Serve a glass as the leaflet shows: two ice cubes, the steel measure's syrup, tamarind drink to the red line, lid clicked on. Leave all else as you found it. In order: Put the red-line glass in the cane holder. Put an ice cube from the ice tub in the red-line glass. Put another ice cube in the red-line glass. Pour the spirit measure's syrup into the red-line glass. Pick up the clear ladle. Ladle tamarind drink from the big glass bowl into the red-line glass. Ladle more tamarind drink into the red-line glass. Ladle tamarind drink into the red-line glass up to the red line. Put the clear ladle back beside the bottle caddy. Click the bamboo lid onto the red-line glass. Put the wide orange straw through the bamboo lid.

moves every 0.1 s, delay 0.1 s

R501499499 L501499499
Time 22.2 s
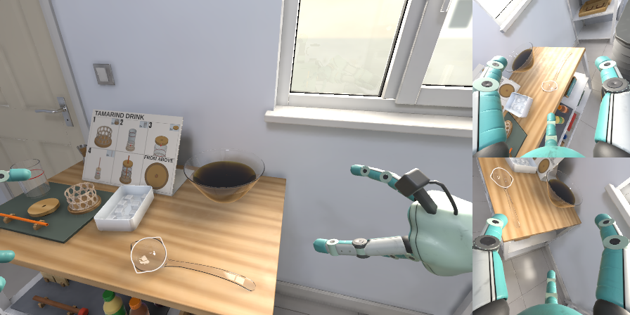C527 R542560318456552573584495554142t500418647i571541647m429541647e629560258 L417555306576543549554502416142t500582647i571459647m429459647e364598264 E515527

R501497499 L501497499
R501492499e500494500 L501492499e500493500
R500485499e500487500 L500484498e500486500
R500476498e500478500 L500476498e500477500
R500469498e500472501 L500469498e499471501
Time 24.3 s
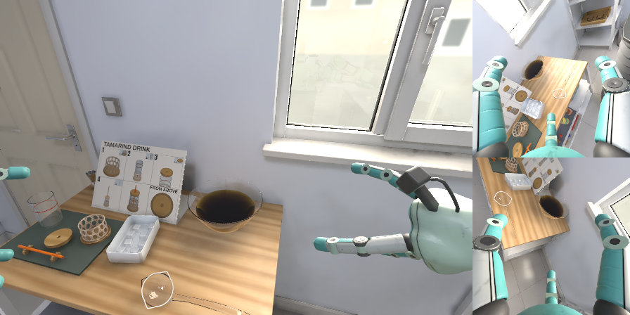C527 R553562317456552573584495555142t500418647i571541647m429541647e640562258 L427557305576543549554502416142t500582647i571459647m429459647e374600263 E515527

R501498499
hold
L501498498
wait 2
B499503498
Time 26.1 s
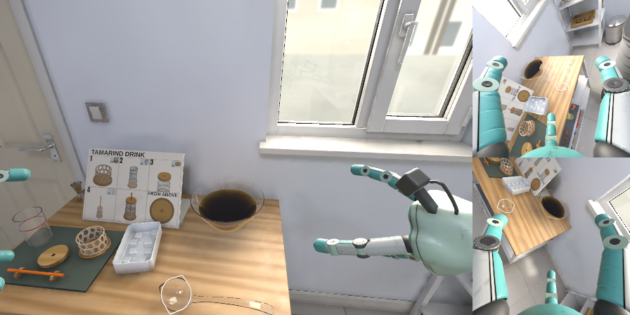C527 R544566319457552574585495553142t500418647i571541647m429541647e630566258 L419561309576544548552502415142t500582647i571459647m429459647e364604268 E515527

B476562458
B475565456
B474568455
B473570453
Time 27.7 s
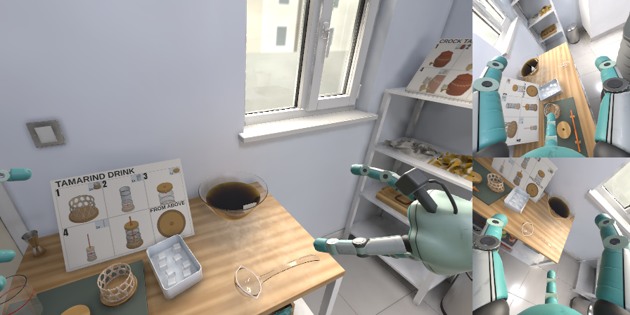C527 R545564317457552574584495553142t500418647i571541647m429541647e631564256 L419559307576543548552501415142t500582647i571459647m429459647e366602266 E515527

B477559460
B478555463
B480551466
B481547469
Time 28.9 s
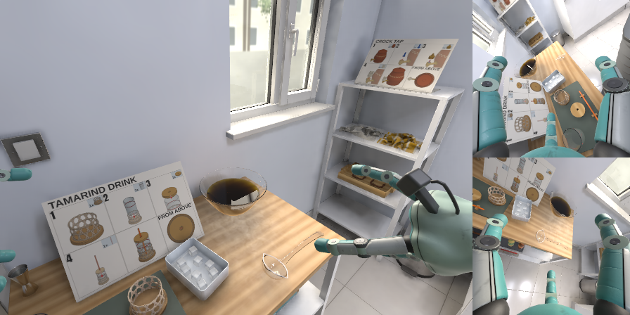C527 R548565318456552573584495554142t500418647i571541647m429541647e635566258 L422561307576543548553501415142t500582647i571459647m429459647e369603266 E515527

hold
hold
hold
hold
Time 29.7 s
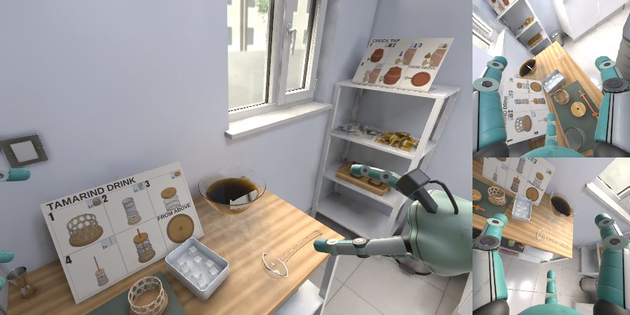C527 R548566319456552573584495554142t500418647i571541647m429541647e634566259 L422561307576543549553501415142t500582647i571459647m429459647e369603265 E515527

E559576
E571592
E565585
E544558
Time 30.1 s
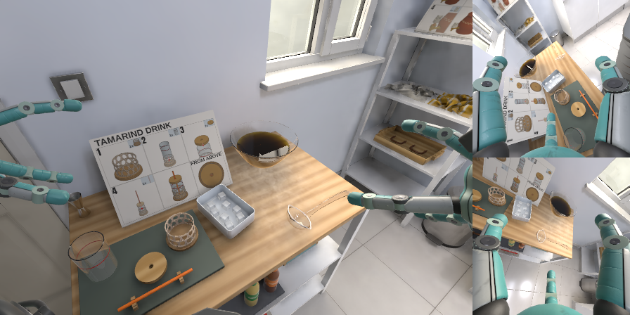C538 R559559312467552579591495541142t500418647i571541647m429541647e636559240 L434554319582543537540501408142t500582647i571459647m429459647e375597286 E526541

hold
hold
R501499498
hold
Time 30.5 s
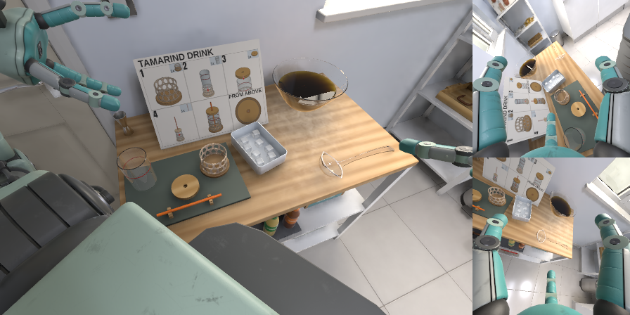C552 R576557304481552583597495525142t500418647i571541647m429541647e639557219 L453552332587543522524502403142t500582647i571459647m429459647e390594309 E535552

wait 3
R499500498500500501500
R498502497499500503500
R496505496497500506500e500503498
R494509494495499510500e500504494
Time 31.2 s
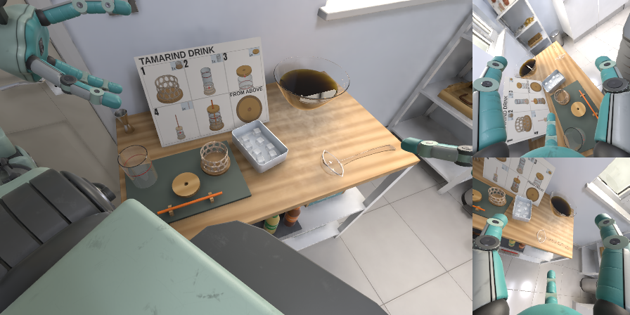C553 R576557303481552583597496524142t500418647i571541647m429541647e639557218 L454552333587543522523502403142t500582647i571459647m429459647e390594310 E535552

R492512492492499514500e501505491
R490515490490499519500e501509488
R487516488488500523500e501509487
R485518486486500528500e500511484
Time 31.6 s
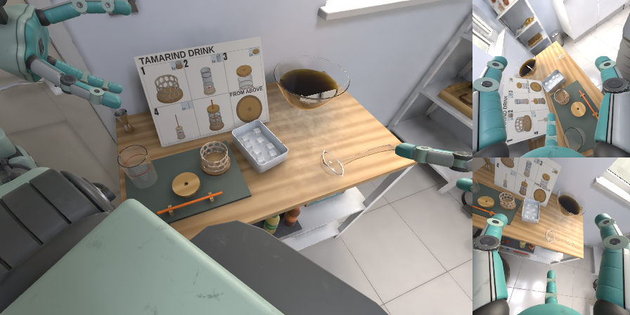C553 R574560301474555579596510525142t500418647i571541647m429541647e640558216 L454552333587543522523501403142t500582647i571459647m429459647e390594310 E535552

R483517484484501532500e501511480
R481516483482503537500e501512477
R481512482480505541500e500512476
R482508482478507545500e499511474
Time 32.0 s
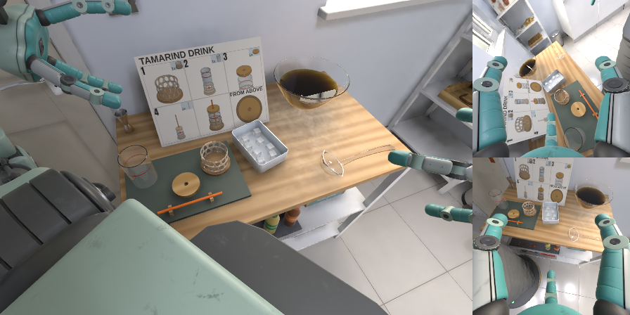C553 R568566297456556570588544519142t500418647i571541647m429541647e640562210 L454552333587543522523501403142t500582647i571459647m429459647e390594310 E535552

R485503483475509549500e498512474
R488497486474511552500e498512472
R494493490472513555500e497512472
R502489495471516558500e496510470
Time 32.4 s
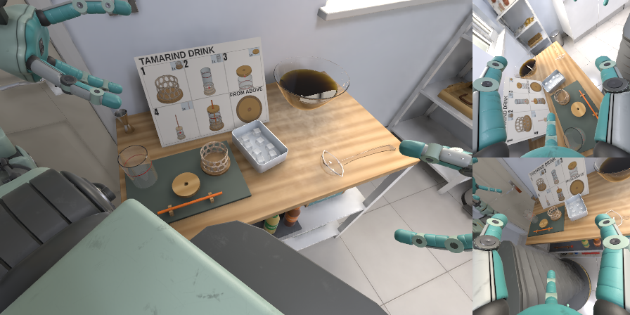C553 R562568292436546562555583496142t500418647i571541647m429541647e640565202 L454552333587543522523502403142t500582647i571459647m429459647e390594310 E535552

R511487500470519560500e495508469
R521487505469522561500e495507467
R532490510468524561500e494505470
R543495513468526561500e494504468
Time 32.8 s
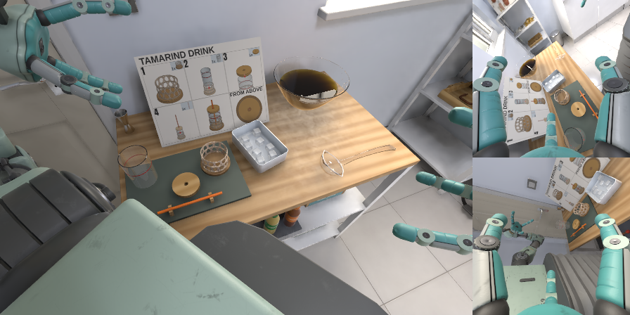C553 R564564291426521564492592461142t500418647i571541647m429541647e638568192 L454552333587543522523502403142t500582647i571459647m429459647e390594310 E535552

R553502515469528561500e493502470
R561510514470530559500
R567519512471532558500
R571528508472533555500
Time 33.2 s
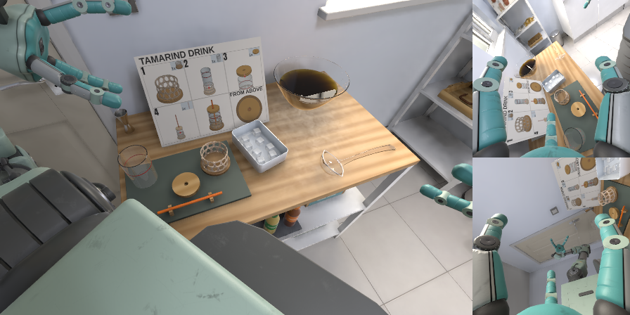C553 R579563297441502580430547447142t500418647i571541647m429541647e636568183 L454552333587543522523502403142t500582647i571459647m429459647e390594310 E535552

R573536503473533552500
R572543496475533548500
R569548490477533544500
R564550484479532540500
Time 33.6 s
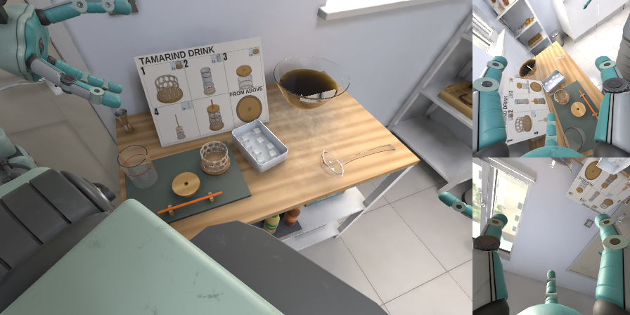C553 R602573300472503596405484472142t500418647i571541647m429541647e634567174 L454552333587543522523502403142t500582647i571459647m429459647e390594310 E535552

R558550479481530536500
R551547476483528531500
R544544474485526527500
R536538475487523522500
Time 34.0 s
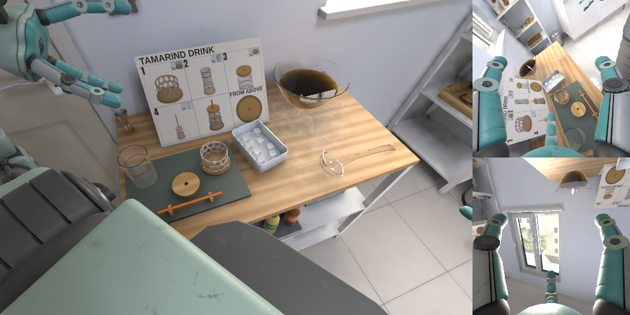C553 R623589295500519598418444511142t500418647i571541647m429541647e632565168 L454552333587543522523502403142t500582647i571459647m429459647e390594310 E535552

R528533477489519518500
R521525480492515513500
R515518485494511509500
R508510490
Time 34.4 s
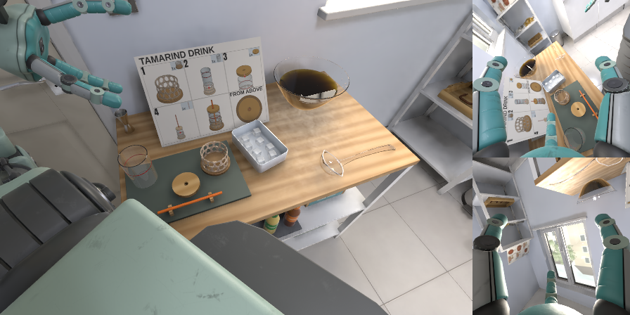C553 R634601288516533593437431536142t500418647i571541647m429541647e631563165 L454552333587543522523502403142t500582647i571459647m429459647e390594310 E535552

hold
hold
hold
R500499499
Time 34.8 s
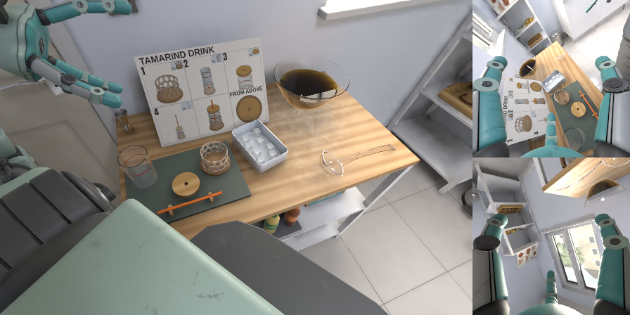C553 R636604285519537591442430541142t500418647i571541647m429541647e630562165 L454552333587543522523502403142t500582647i571459647m429459647e390594310 E535552

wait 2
L501498499499501500500
L505497500496502501500
L510495502491504502500e493483503
L518494504485506504500e489472505
L526494506478508506500e486460508
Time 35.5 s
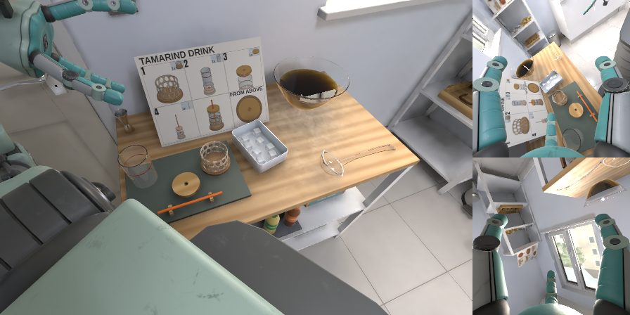C553 R636604285519537591442430541142t500418647i571541647m429541647e630562165 L456551333587546517521497402142t500582647i571459647m429459647e389592311 E535552

L534495508471508507500e487450512
L541498511464506508500e490442516
L546502515458503510500e494436519
L550509519453498511500e500434521
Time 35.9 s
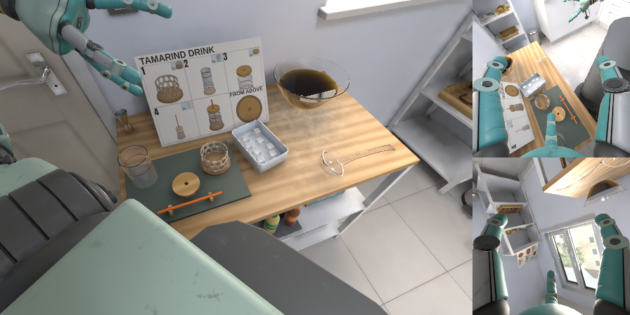C553 R636604285519537591442430541142t500418647i571541647m429541647e630562165 L466550336584554494514467407142t500582647i571459647m429459647e385578314 E535552

L552517524451493513500
L551525527451487515500
L546532530453483516500
L540538531458479517500
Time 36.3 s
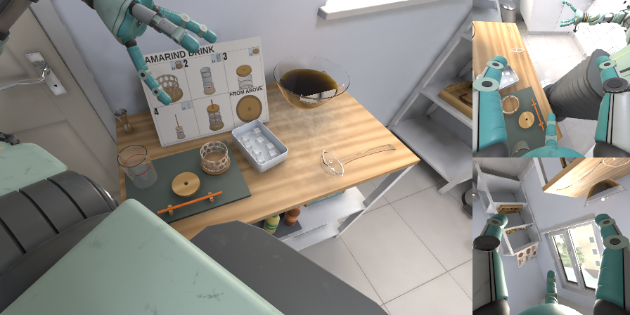C553 R636604285519537591442430541142t500418647i571541647m429541647e630562164 L482555342577556470527428437142t500582647i571459647m429459647e386557321 E535552

L532540530464478517500e523455521
L524538527471479516500e522463518
L516532522478483513500e519470514
L509523515486487509500
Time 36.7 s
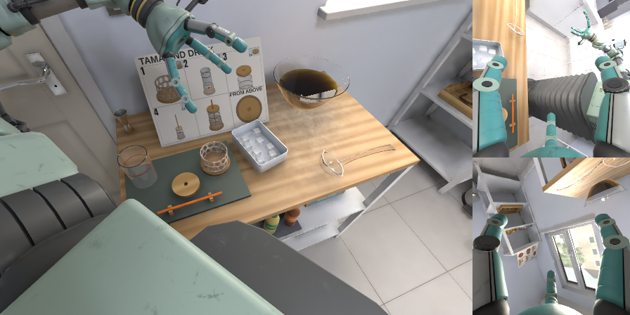C553 R636604285519537591442430541142t500418647i571541647m429541647e630562164 L492568352574556464552417477142t500582647i571459647m429459647e393542328 E535552

L504513508
L502505503497496502500
hold
hold
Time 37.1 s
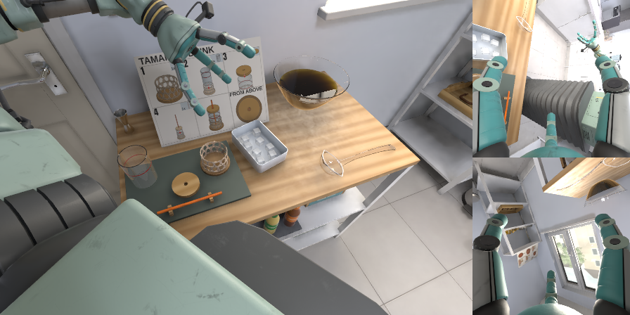C553 R636604285519537591442430541142t500418647i571541647m429541647e630562164 L494573355574557465558419490142t500582647i571459647m429459647e396538330 E535552

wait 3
R499499499 L499498498
L498497497
hold
hold
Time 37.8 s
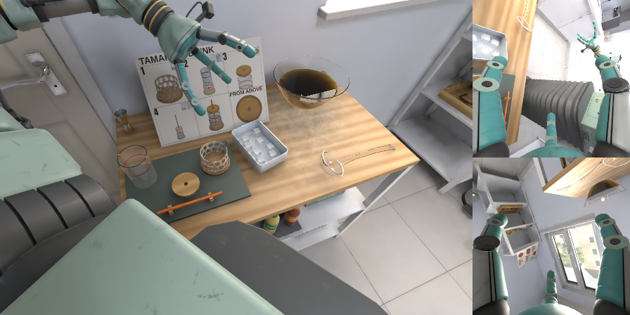C553 R636604285519537591442430541142t500418647i571541647m429541647e630562164 L494573355574558465558419490142t500582647i571459647m429459647e396537330 E535552

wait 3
L500498499500499499500
L501496500498498499500
L502494501496495497500e499499499
L504491502493492496500e498499498
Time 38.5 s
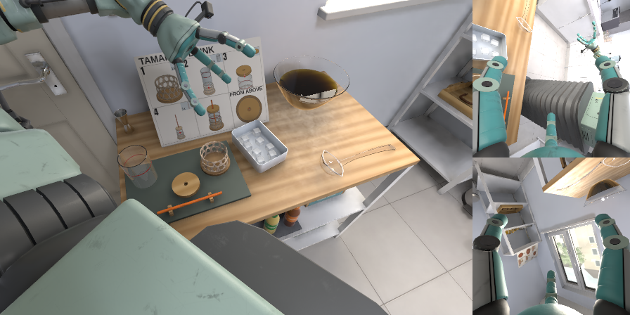C553 R636604285519537591442430541142t500418647i571541647m429541647e630562164 L494572355575557466558419491142t500582647i571459647m429459647e395538330 E535552

L505489503491489495500e496499496
L507486504489486493500e495501495
L507483507486483492500e493501493
L508481509482480490500e493503493
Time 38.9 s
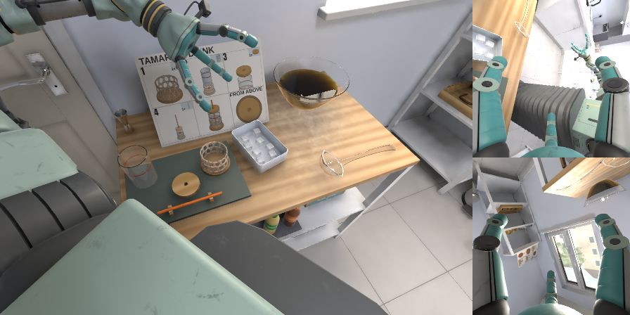C553 R636604285519537591442430541142t500418647i571541647m429541647e630562164 L496570356581551469554416503142t500582647i571459647m429459647e394538329 E535552

L508479512479478489500e491506492
L508478515475476488500e491507492
L506477519472474487500e491509492
L504478523468473486500e491510492
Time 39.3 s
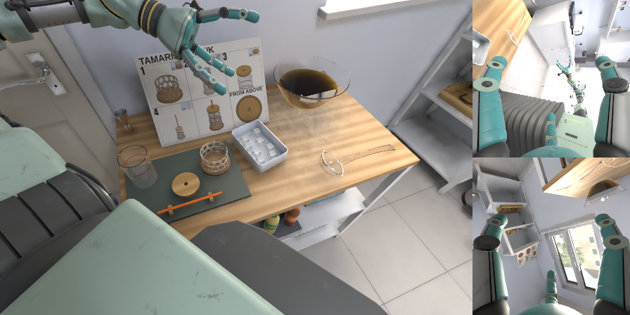C553 R636604285519537591442430541142t500418647i571541647m429541647e630562164 L499563360591535480540414532142t500582647i571459647m429459647e391540326 E535552

L503480526465472484500e492513493
L501483528461472484500
L499487530458472483500
L497492532456473483500
